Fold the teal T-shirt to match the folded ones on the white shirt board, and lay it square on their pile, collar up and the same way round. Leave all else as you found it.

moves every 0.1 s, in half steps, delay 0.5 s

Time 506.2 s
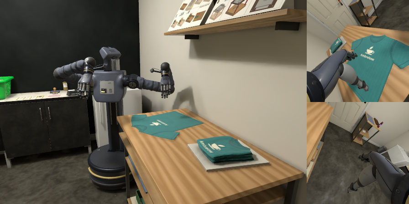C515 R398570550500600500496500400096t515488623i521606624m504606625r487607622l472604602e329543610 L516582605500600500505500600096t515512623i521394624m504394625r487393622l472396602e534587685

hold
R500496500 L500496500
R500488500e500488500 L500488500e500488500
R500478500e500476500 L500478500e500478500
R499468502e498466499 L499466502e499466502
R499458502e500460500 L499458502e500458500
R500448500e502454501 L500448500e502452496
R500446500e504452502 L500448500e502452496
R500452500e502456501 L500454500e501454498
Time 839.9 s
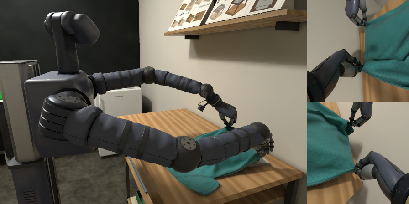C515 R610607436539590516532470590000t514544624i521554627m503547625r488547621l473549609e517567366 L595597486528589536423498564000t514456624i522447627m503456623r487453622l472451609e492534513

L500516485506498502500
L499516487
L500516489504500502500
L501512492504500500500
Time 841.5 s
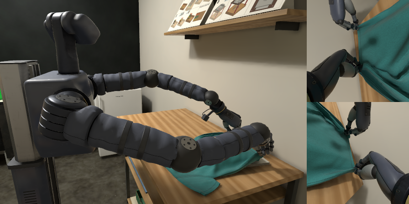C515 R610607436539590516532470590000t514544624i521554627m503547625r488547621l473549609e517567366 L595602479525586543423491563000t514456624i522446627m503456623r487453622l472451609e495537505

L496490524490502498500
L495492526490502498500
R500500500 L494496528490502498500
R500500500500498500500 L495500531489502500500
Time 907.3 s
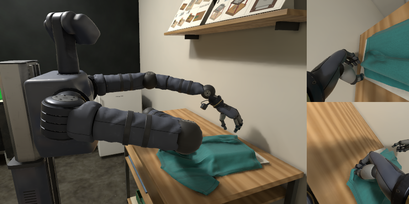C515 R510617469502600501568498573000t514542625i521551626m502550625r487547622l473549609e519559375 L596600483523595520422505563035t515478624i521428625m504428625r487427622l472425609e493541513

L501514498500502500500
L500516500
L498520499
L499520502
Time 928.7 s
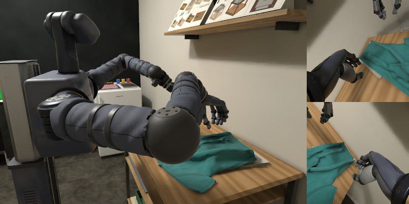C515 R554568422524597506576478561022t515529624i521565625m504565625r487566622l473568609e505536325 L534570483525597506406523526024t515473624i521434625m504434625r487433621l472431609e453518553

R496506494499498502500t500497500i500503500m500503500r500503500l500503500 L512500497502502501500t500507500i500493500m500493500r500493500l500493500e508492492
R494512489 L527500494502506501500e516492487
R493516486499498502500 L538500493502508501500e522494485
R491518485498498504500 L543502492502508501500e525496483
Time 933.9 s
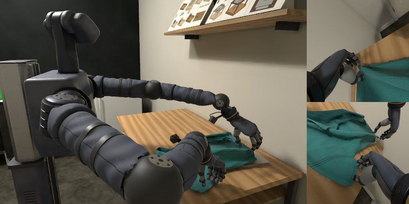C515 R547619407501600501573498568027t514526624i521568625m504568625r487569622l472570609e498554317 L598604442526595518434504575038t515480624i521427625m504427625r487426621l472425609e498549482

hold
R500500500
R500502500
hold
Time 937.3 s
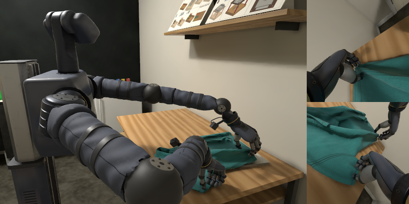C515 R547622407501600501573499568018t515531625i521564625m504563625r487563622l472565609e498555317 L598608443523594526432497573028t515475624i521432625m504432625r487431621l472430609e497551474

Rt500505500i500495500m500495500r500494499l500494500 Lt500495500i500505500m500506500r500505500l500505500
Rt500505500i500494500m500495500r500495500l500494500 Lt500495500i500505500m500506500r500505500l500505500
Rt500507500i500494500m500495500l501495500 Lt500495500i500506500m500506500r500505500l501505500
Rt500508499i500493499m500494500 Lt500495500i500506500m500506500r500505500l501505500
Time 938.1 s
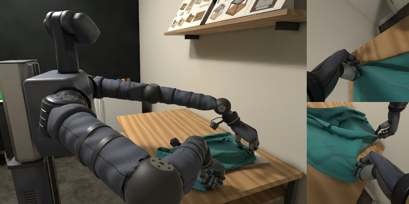C515 R547621407502600501573498568000t515538626i521554626m504552626r487548622l472550610e498555317 L598608443523594526432497573003t515465625i521445626m504447626r487444622l472443609e497551474

Lt504468486i497517493m501510495
Lt506457476i497524488m501514492
Rm499488493 Lt506458476
hold
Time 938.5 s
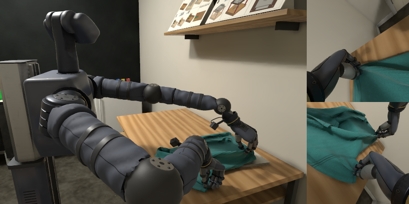C515 R547621407502600501573498568000t514539626i521552626m504550626r487547622l473549609e498555317 L598608443523594526432497573000t515464625i522449626m504450626r487450622l472449609e497551474

Lt506458476i497524488m500514492
hold
hold
hold
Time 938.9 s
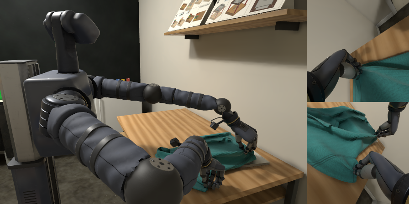C515 R547621407502600501573498568000t516541625i522552626m507549626r487547622l473549609e498555317 L598608443523594526432497573000t515462625i521449626m505450626r487453622l472451609e497551474

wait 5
R500496500 L500496500
R499488502 L502490501
R498480504 L501484503498502499500
R498474506 L499482502
R499470506 L500480504496500498500
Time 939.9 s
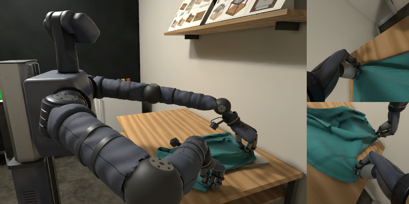C515 R547622407502600501573498568000t515541625i522552626m505549626r487547622l473549609e498555317 L598608443523594526432497573000t515462625i522449626m505450626r487453622l472451609e497551474

R499470508e506482502 L500478504496500500500
R498470510 L499476506
R497470512 L499476506498502499500
R496468514 L499476508496502498500
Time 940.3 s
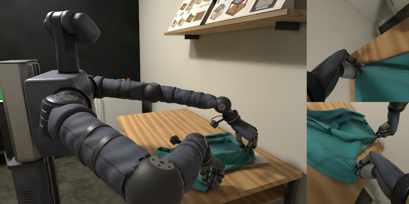C515 R546617408501600501573498568000t515541625i522552626m505549626r487547622l473549609e498554317 L598605443524594525432498574000t515462625i522449626m505450626r487453622l472451609e498549477

R495468515 L499476508496500500500
R497470518 L500476511496498500500
R495472522 L500478511
R494472524 L500478515498498499500
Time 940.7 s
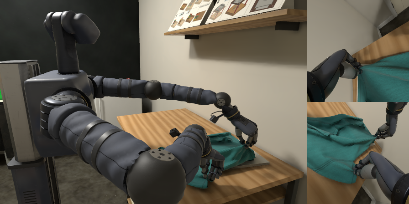C515 R546611410501600501573498568000t515541625i522552626m505549626r487547622l473549609e499551318 L598600444525594523433500574000t515462625i522449626m505450626r487453622l472451609e498547481

R493474525 L498478514
R494476524 L497480516498500499500
R494478524 L497482516496500498500
R494480524 L499482517
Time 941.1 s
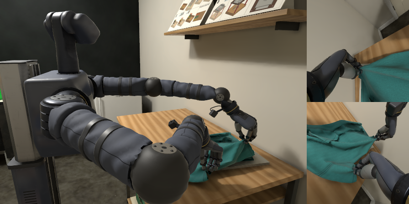C515 R545605413501600501573498568000t515541625i522552626m505549626r487547622l473549609e501549320 L598595446525595521432501574000t515462625i522449626m505450626r487453622l472451609e498544485

R494484524 L499484517498498499500
R496486520 L499488513
R497488516 L499490513
R498494510
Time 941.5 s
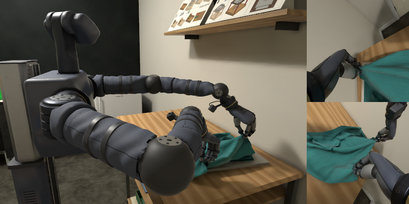C515 R544600418502600501573498568000t515541625i522552626m505549626r487547622l473549609e504547323 L597591449525595519432503573000t515462625i522449626m505450626r487453622l472451609e498542491

R498498504
hold
hold
hold
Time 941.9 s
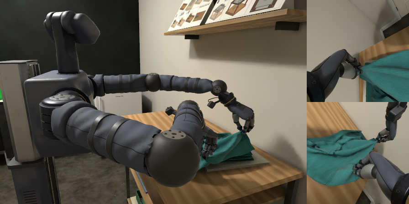C515 R543597423501600501573498568000t515541625i522552626m505549626r487547622l473549609e506546327 L597588452525595519431504573000t515462625i522449626m505450626r487453622l472451609e498540494

hold
R499496508498500499500 L499492506
R497490518e513486516 L498486510498498499500
R493486525496500498500 L497482516
R492486529494500499500 L497482518
R493488532494500499500 L496480520500498500500
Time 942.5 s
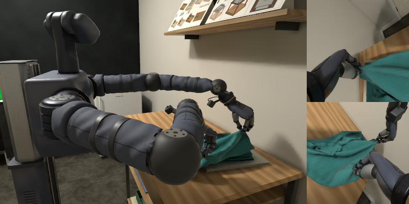C515 R543596423501600501573498568000t515541625i522552626m505549626r487547622l473549609e506546327 L597588452525595519431504573000t515462625i522449626m505450626r487453622l472451609e498540494

R492490534494500499500 L498484521e495482517
R491492535494500498500 L497488523500498500500
R490494537494500498500 L496490524498496499500
R490498539494500499500 L495498526
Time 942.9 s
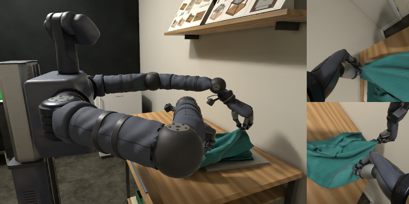C515 R542594427502600498573499568000t515541625i522552626m505549626r487547622l473549609e510543332 L597585455526595518431505572000t515462625i522449626m505450626r487453622l472451609e497539497

R491500542494500499500 L497500527500498500500
R491506540494500498500 L497506527500498500500
R490510537494500498500 L495510526
R491514535494502499500 L496514524500498500500
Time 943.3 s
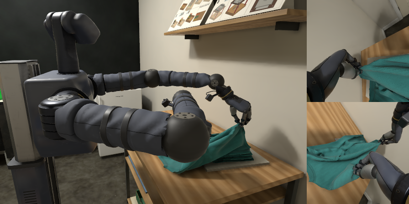C515 R540592434503600494573502568000t515541625i522553626m505549626r487547622l473549609e514541340 L596582459526595519430505571000t515462625i522449626m505450626r487453622l472451609e496536502

R491516535494500499500 L497514523498498499500
R494518530494500498500 L497516523498498499500
R493518527496500498500 L496518520500498500500
R494516524496500498500 L495518515
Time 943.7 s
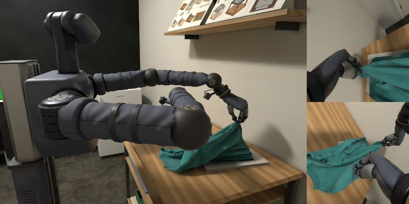C515 R538593443504599489573504568000t515542625i522553626m505549626r487547622l473549609e518541351 L595583466525595518428506569000t515462625i522449626m505450626r487453622l472451609e495536507

R494514519 L497516512500498500500
R498508510 L499510508
hold
hold
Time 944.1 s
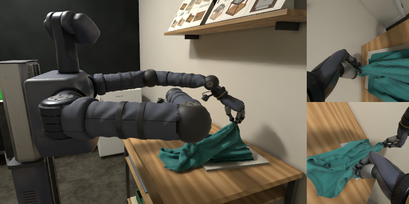C515 R537597449505599485573506568000t515542625i522553626m505549626r487547622l473549609e520542359 L595586470526595518427507568000t515462625i522449626m505450626r487453622l472451609e494538511

hold
hold
L500498500
hold
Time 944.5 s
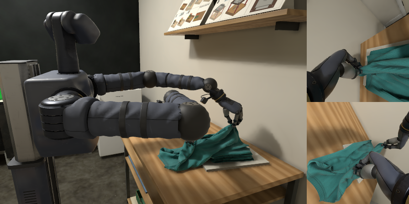C515 R536599453505599484573507567000t515542625i522553626m505549626r487547622l473549609e520543363 L594589472525595518427506568000t515462625i522449626m505450626r487453622l472451609e493539512

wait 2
R501496492 L502494490501502498500
R502492486502500501500 L503490482499502497500
R503488477504500502500e495488476 L504488476499502497500
R504488476504500502500 L505488474499502497500
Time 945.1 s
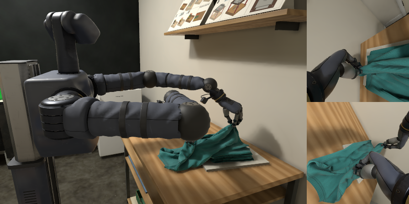C515 R536599452506599484573507568000t515542625i522553626m505549626r487547622l473549609e520543362 L594589472525595518427506568000t515462625i522449626m505450626r487453622l472451609e493539512

R505490474504500502500 L505488469499504497500e506492481
R506492470504500502500 L506490470499504497500e508490477
R505494467504500502500 L507494468499504497500t506458476
R504496465506500501500 L508496462497504497500
R505498463506500501500 L508498462496502494500
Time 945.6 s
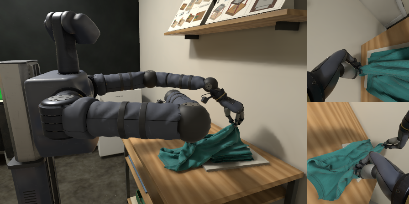C515 R537597449505599485573506568000t515542625i522553626m505549626r487547622l473549609e519542357 L595587468527595518428508569000t515462625i522449626m505450626r487453622l472451609e494539510

R506502461506500502500 L509502460494502493500
R508504462506500502500 L507504459493502495500
R508508462506500502500 L507504459493502495500
R506512461506500501500 L508502462494502493500
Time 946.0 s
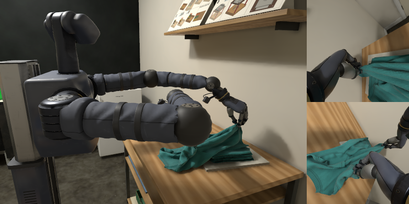C515 R538596443504599489573505568000t515542625i522553626m505549626r487547622l473549609e517542349 L597585462529594516430510571000t515462625i522449626m505450626r487453622l472451609e495538505

R505514463506500501500 L508504462494504493500
R504514465 L508506466496504494500
R505516467504500502500 L507508468493502495500
R505518467504500502500 L506512470493502495500
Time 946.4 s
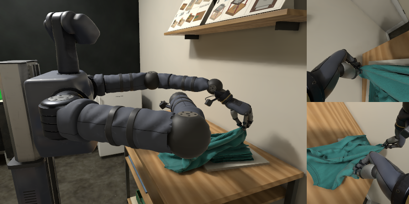C515 R539596435503600493573502568000t515542625i522553626m505549626r487547622l473549609e513544339 L599585453533594511432516571000t515462625i522449626m505450626r487453622l472451609e497540500

R505518469 L506516472495502496500
R503518473502500501500 L504516476495502496500
R503518477504500502500 L504514480495502496500
R503516482 L503514482495502496500
